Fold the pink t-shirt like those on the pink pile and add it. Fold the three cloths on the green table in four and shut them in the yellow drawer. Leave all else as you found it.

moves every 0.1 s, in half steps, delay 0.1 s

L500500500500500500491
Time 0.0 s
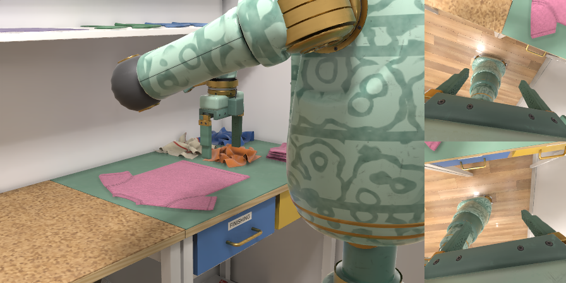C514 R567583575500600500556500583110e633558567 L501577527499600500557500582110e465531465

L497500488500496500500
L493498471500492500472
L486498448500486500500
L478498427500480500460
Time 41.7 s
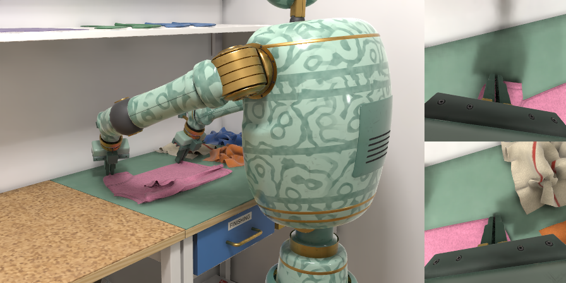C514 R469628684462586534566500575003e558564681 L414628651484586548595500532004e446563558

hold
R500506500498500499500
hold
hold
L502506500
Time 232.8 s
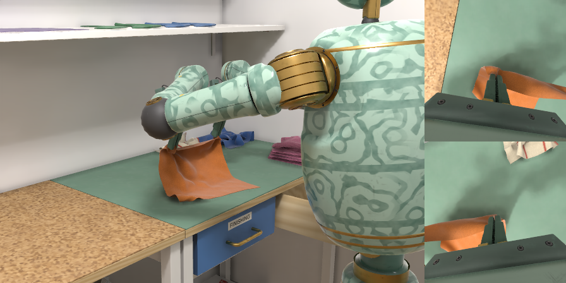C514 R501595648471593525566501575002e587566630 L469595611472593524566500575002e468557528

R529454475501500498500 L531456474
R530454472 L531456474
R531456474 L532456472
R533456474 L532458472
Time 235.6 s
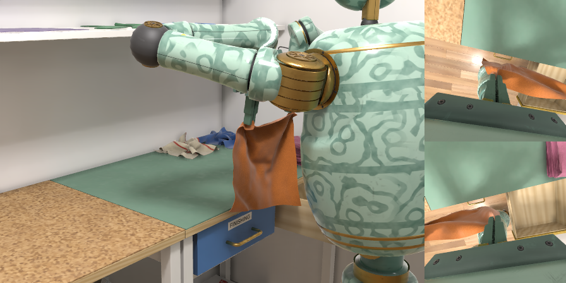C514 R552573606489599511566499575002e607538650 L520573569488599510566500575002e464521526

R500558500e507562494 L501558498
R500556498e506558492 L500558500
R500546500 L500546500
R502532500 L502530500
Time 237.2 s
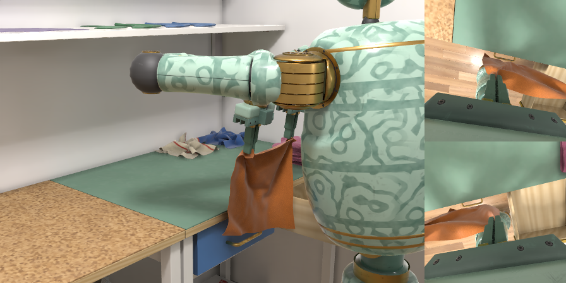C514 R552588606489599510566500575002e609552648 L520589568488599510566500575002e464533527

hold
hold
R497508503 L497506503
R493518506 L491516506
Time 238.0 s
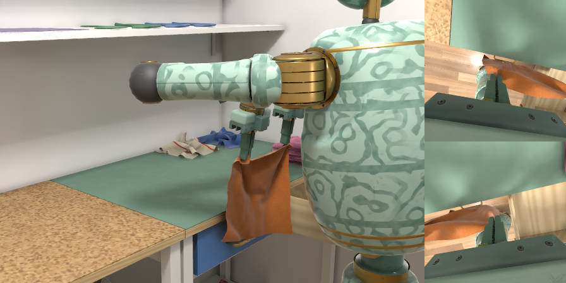C514 R549595609488599510566500575002e610560646 L516595571488599510566500575002e463541525

R476528520e500540484 L476528520
R475526523503502503500e500540484 L474526521502500501500
R475526523 L473524523
R473524523 L473524525
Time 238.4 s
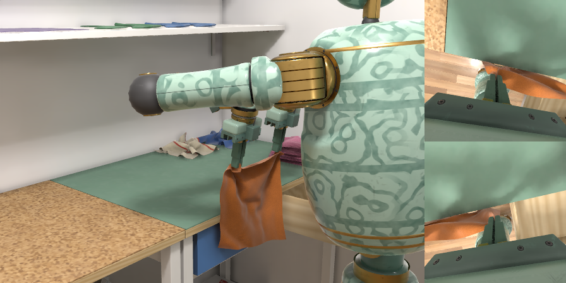C514 R544601613487598512566500575002e610568643 L511601576487598511565500576002e463546522

R471522525 L471522525502500501500
R471520525 L471520525
R471518525503500503500 L469518526
R471518525e491524481 L471518525502500501500
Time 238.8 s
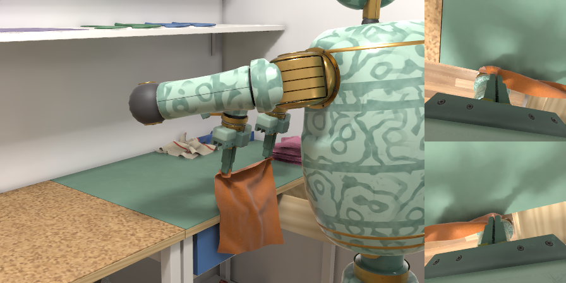C514 R538606618487598512566500575002e608571640 L505606581487598512565500576002e463549521

R470516528e489522480 L469516526
R469514526 L470514528503500503500
R470510528502498501500 L470510528
R468508528 L468508528
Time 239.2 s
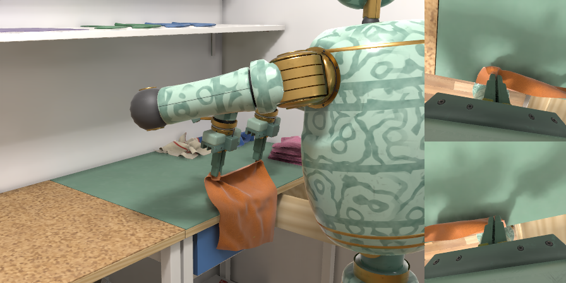C514 R530610625486598513566500575002e605575636 L498610588485598513566500575002e464552521

R468504528503500503500 L468504528502500501500
R468500528503500505500 L466500529503500503500
R468496528503500505500 L466496529503500505500
R466494529503500505500 L466494529505500505500
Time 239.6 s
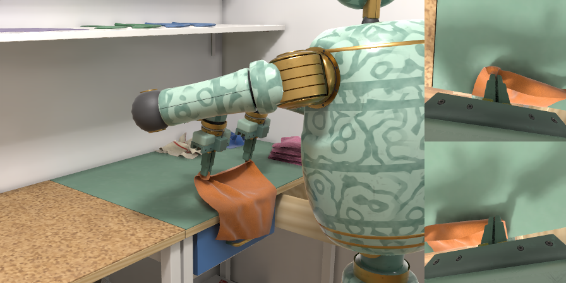C514 R524611631484598514566500575002e602575634 L491611593484598514566500575002e465553522

R466492529505500505500 L466492529505500505500
R466490529505500505500 L466492529505500505500
R468488530505500505500 L466490531505500505500
R468488528505500505500 L466488531503500505500
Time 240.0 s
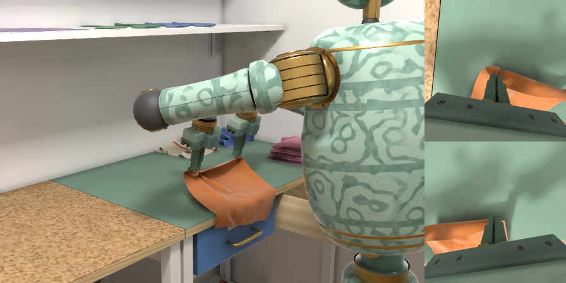C514 R515609638480596517566500575002e596572633 L483609601480596518566500575002e465553525

R468488528503500505500 L468488528503498505500
R468488528504500507500 L468486528505498505500
R468484528506500507500 L468484528506500507500
R469482526506500507500 L467484526506500507500
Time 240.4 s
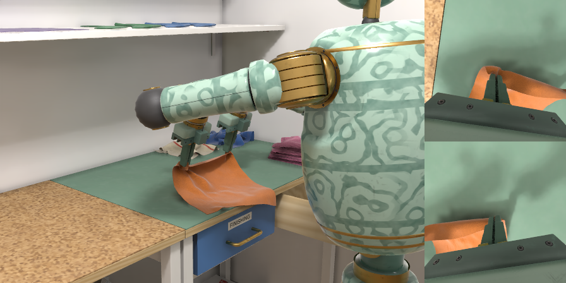C514 R508607645476595520566500575002e591569632 L475607607477595520565500576002e466552527

R469482526505500505500 L467482526505500505500
R472480527505500505500 L471480525505500505500
R476482520505500505500 L476482522505500505500
R483486514 L483486514503500503500
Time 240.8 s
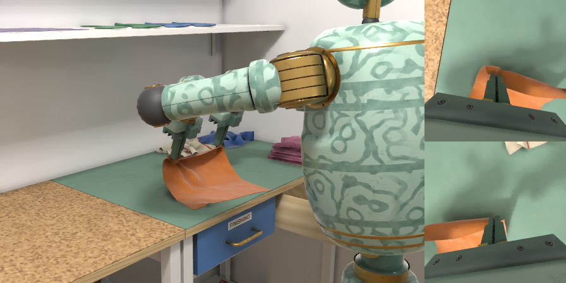C514 R501603651473593524566500575002e586565631 L468603613473593524566500576002e467551530

R491492506503500503500 L491492506
L498498500500500502500
hold
hold
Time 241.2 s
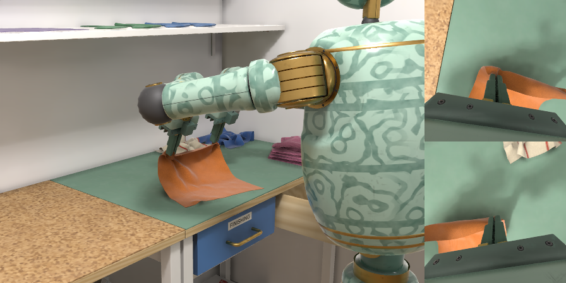C514 R499601652471592525566500575002e586564630 L467602615472593524566500575002e467550530

hold
hold
R507498494500502500500 L503498497502502501500
R513498487500504502500 L505498495502504501500
R517500477502506501500 L508500492502508501500
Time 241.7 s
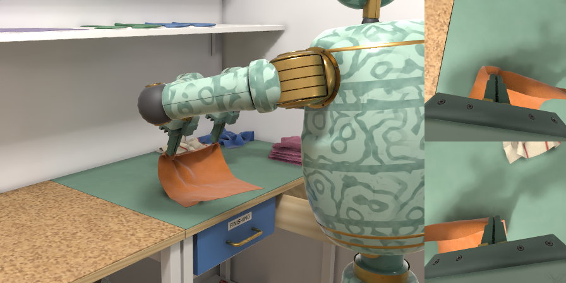C514 R500601651472592526567500574002e587565631 L467602614472592526567500575002e467551529

R522502472503510503500 L510500489503510503500
R524502472503512503500 L511502487505510503500
R524504472505512503500 L511504487505512503500
R524504472505510503500 L511504487505512503500
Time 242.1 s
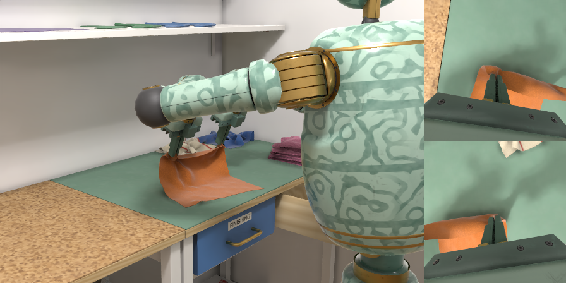C514 R505602645471591530572500569002e591570631 L469602612472591530572499570002e465552525

R524506472505510503500 L513506485503512505500
R524508470503512503500 L513506485503512505500
R522508470503512503500 L513508485505512503500
R522510472503510503500 L512508483505510503500
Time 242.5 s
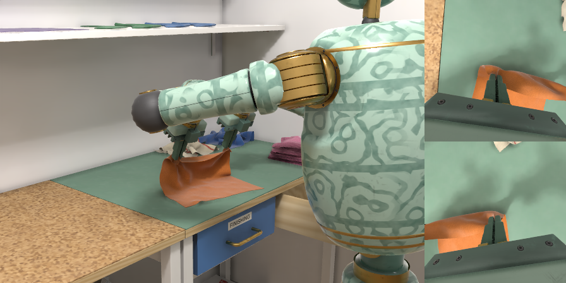C514 R510604639471589535578500563002e595575630 L471604609472589536578500562002e464554520

R522512472502508501500 L514510480503508503500
R522514470502506501500 L516514480502506501500
R520516471502504501500 L516518480
R518520473502504500500 L515520478502502501500
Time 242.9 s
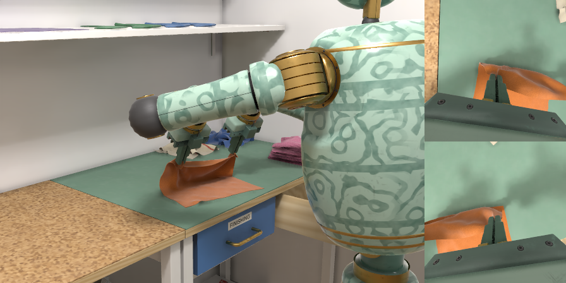C514 R514606633472588538581501559002e597578629 L474606605472588539581500558002e464555516

R517522475502504500500 L515522478502504501500
R516524473 L515524478
R517524475502502501500 L515524476500504500500
R517524475502504501500 L515524476500504502500
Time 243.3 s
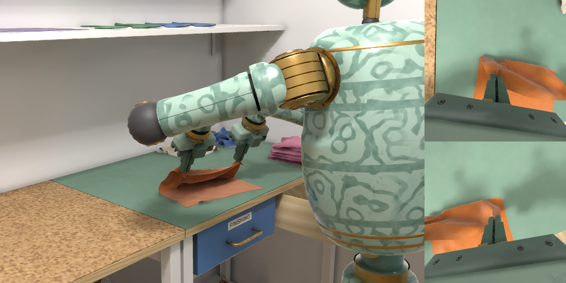C514 R518612627472587540582500557002e600583626 L478612600473587541583500556002e464559511

R517522475 L517524475
R518524473 L517524475
R519524475 L517524475
R517524475 L517524475
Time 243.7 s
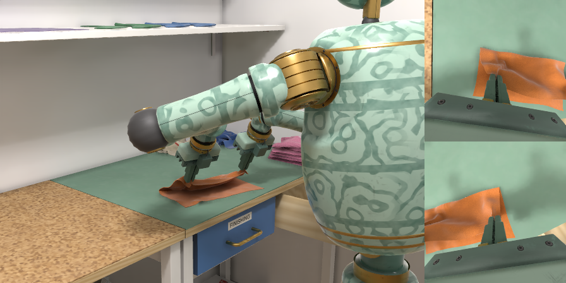C514 R522617621473587541583500555002e603587624 L481618595473587541583500555002e464562507

R515524476 L517524475
R513520478 L514518480
R509512487 L511512485
R504508493 L504506493
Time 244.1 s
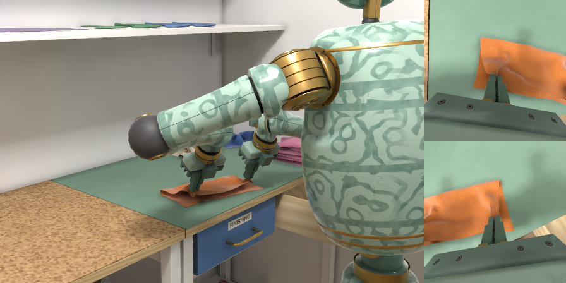C514 R525622617473587541583500555002e605590622 L484622590473587542583500555002e465564504

R501502498 L501502498
hold
hold
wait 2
R503502497 L501500498502502500500
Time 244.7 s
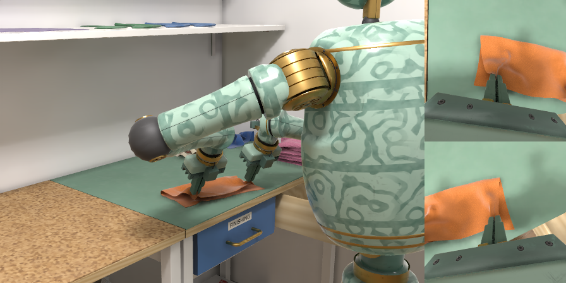C514 R525623616473587541583500555002e605590622 L484623590473587541583500555002e465564504

R504504493500502500500 L501502496
R504506491 L501506494
R505508488500502500500 L500508492500502500500
R507510488500504500500 L500508490
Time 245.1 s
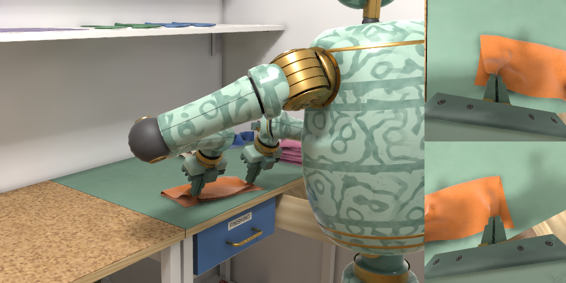C514 R526624615473587542584500554002e605591621 L484624589473587542584499554002e465564502

R506510490 L502508491500504500500
R504510493 L502510493
R503512495500502500500 L501512496
R503512497 L501512498
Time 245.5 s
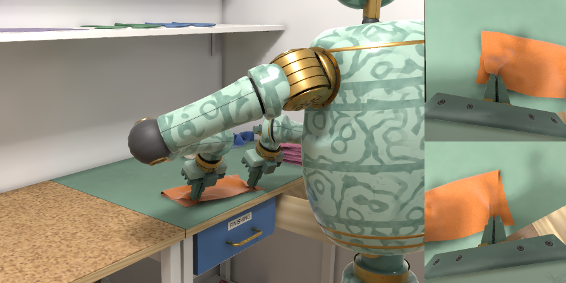C514 R527627613474587542585500553002e606593619 L484627587474587543585499553002e465565501

R502508500 L502508500
R502504500 L502504500
hold
hold
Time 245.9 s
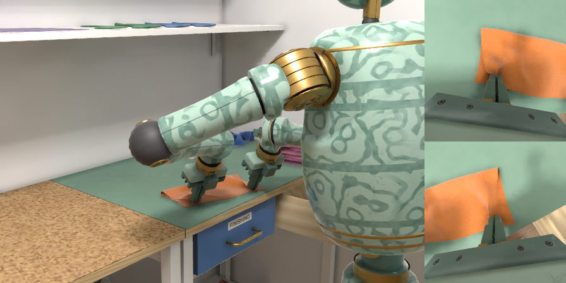C514 R527628613474587542585500552002e606593619 L485628587474587543585499553002e466566501

hold
R502500501500500500507 L498500499500500500507
R505502503500500500512 L495500497500500500512
R507500502 L495500495
R507498502500500500506 L495498495500500502506
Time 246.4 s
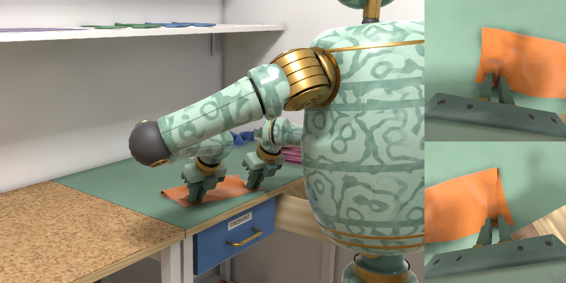C514 R528628613474587542585500552014e607593619 L484628587474587543585499553014e466565500

R507500502 L493498496
R507500502500500500506 L495500495500500500506
R507500504e504496509 L495500497
R505498505500500500506 L495500497500500500506
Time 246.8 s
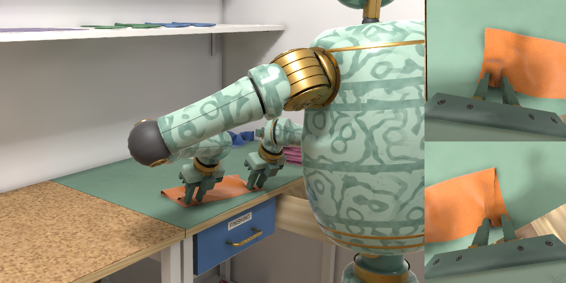C514 R529628614474587542585500552026e608593620 L483628586474586543585500552026e465565499

R505498503 L495500497
R505498503 L495498497
R504500501 L497498497
hold
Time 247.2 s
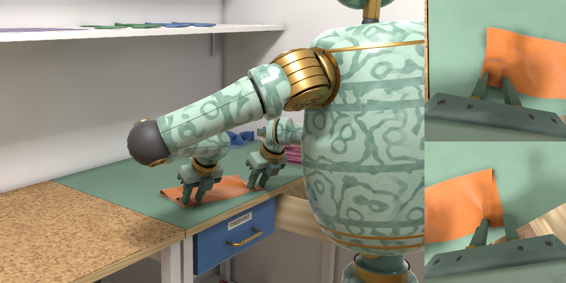C514 R530628615474587542585500552032e609593621 L482628585474586543585500552032e465564498

hold
hold
R510498506
R521496511
R526498514
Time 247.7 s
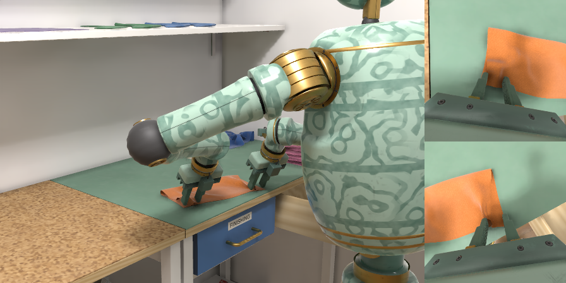C514 R532628616474587542585500552032e611593622 L482628585474586543585500552032e465564498

R524498515
R520496514 L500496500
R515492511 L500490500
R510478506 L500476500
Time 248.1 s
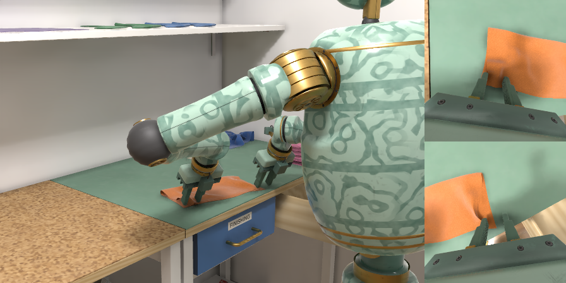C514 R536627619474587542585500553032e616593624 L482627585474586543585500552032e465564498

R507468502e498494507 L500466500
R504476501 L500476498
hold
hold
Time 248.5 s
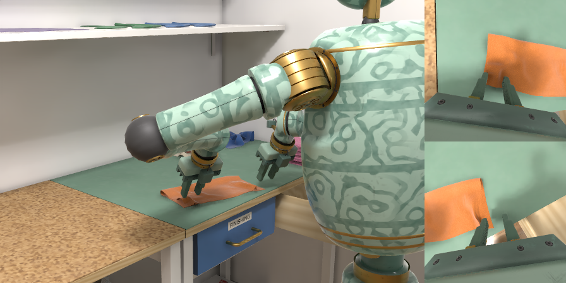C514 R538622619474587542585500553032e616592625 L481622585474586543585500553032e464562497

hold
R500498498 L500496502498506499500
R498494499 L499490502493514498500
R496492499 L497486505487522499500
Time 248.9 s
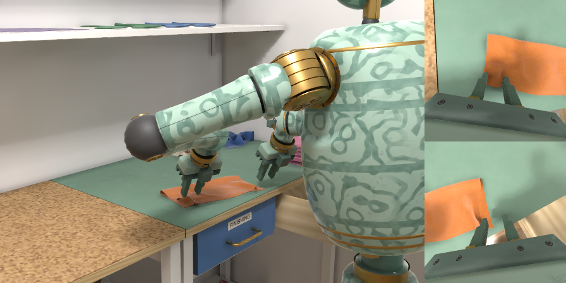C514 R538622619474587542585500552032e616592625 L481622585476587543587500550032e464562498

R496490499 L495484505484528500500
R496490499 L494482508481530498500
R495490497 L496482507481530498500
R495490497500498500500 L496484507483530498500
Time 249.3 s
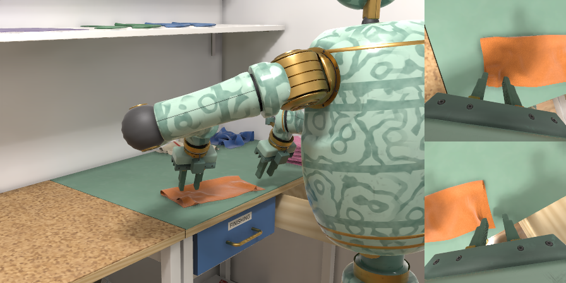C514 R536620619474587542585500553032e614592625 L480618587486593534596505527032e462556501

R495490497 L496486509483530498500
R493490498 L496486509481530498500
R493490496 L498486509481530498497
R493492496 L496488509481530498497
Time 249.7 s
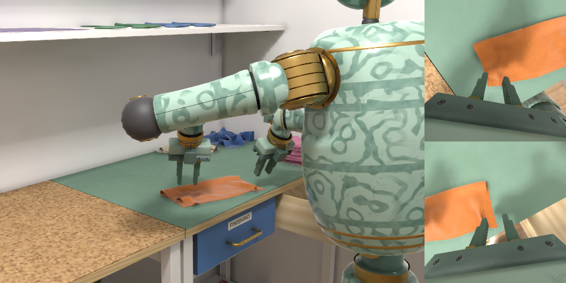C514 R535618618474587542585500553032e612591624 L479615589494597523600505504031e462553507

R491492496 L496490509484530500500
R491494496 L498492511484530500500
R493494496 L498492511481530498500
R493496496500498500500 L498492511481530498500
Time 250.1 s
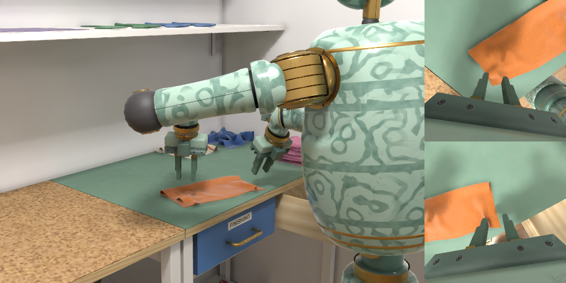C514 R533617618474587542585500553032e610591624 L479613591499599511598503480029e462551515

R490496494500498500497 L498494511484530500500
R490498494 L498498511488530501500
R490498494498500499500 L498500511492532500500
R490500494 L500500510496534501500
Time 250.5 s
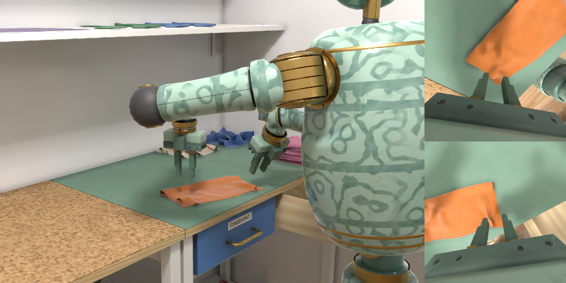C514 R531616617474587541584500554029e607591623 L478613594500600501591500458029e464550522

R490500494 L500500510498534500500
R490498492 L500500510500534500500
R488498493500498500500 L501500514502534500500
R488500493 L499500515502536500500
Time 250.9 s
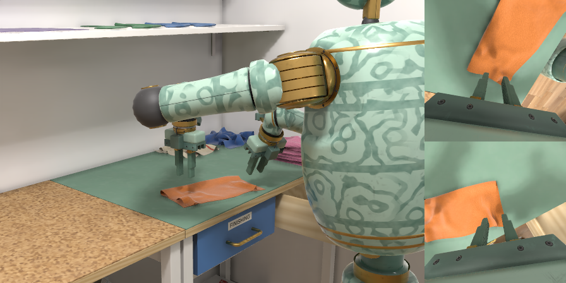C514 R528616615474588541584500554029e605591622 L478613596501600500576500435029e465552525

R487500491 L499502515500536500500
R486498491498500500500 L504502516500534502500
R486498491 L504502516500534502500
R485498489e483492498 L503502514500534500500
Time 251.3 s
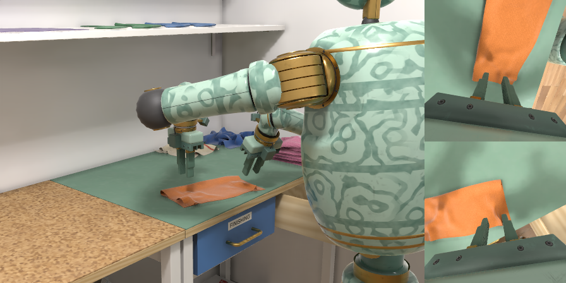C514 R525617613474588540584500555029e602590620 L478613600500600500556500417029e467553529

R485500489500500498500 L503502514502534500500
R486500491 L504502516502534500500
R485498489 L504502516500534500500
R487498491498498500500 L506502515500536500500
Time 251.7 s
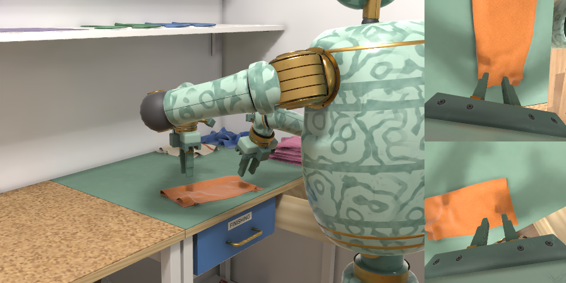C514 R522617611475588540584499554029e598589619 L479614603501600500533500405029e469555532

R487498491 L506502515502536501500
R486500491 L508502515502534501500
R486500491 L507502513500534500500
R485498489 L507502513500536500500
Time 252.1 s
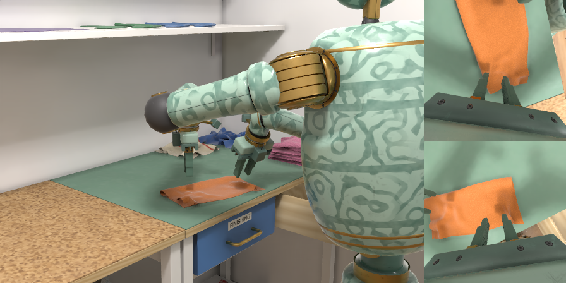C514 R518617610474589539583500555029e595589618 L480615606500600500506500400029e471556535

R487500489498500499500 L510504514500536500500
R485500489 L511504514500534500500
R485502489500498500500 L512504516502534500500
R485502489500498500500 L512506516502534500500
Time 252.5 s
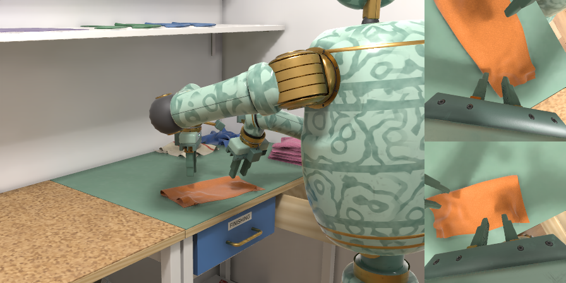C514 R515617607475589538583500556029e592588615 L483616610501600500479500402029e473558538

R485502489 L514508515500534500500
R483504490 L514508515500536502500
R486506491498500500500 L512508516500536502500
R485506489498498499500 L512508516500534500500
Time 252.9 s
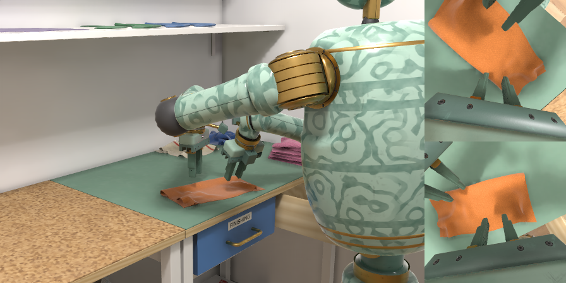C514 R512618606475589537583500556029e590587614 L485618613500600500457500410029e475559541

R485506489 L514508517502534500500
R485508489 L514510517502534500500
R485508489 L514512515500534500500
R485508489 L516512515500534500500
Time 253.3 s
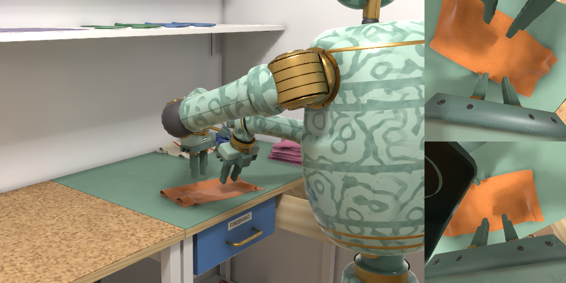C514 R508620603476590537583500556029e586586611 L488620617501600500432500426029e479562545

R487508491498498499500 L516510517502534500500
R490506492 L511508514502528501500
R492504494 L510506508500520502500
L505502503500510500500
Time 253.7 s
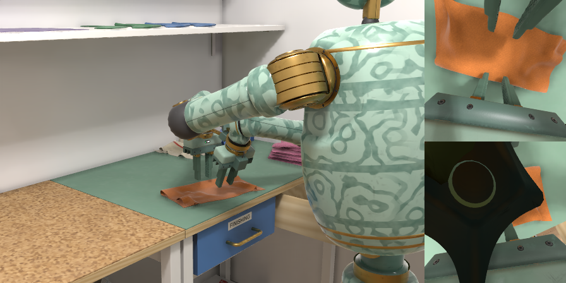C514 R505622602476590535582500557029e584585610 L491623620500600500418500442029e483563548

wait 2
L502498500
R500500498 L502500500
R499504496 L501504498
R501510494 L501512496
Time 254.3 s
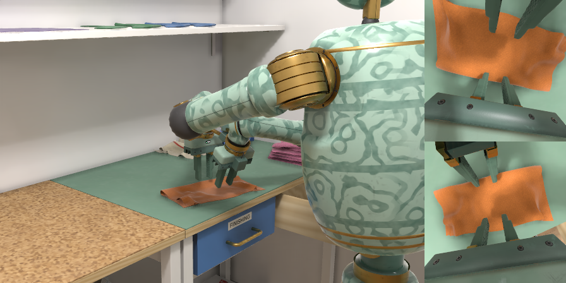C514 R505622601476590535582500557029e584585609 L491623620500600500418500443029e483564548

R500518492498500500500 L499518494
R500524492 L499522494500498500500
R501522494 L501520496
R500516498 L501516498
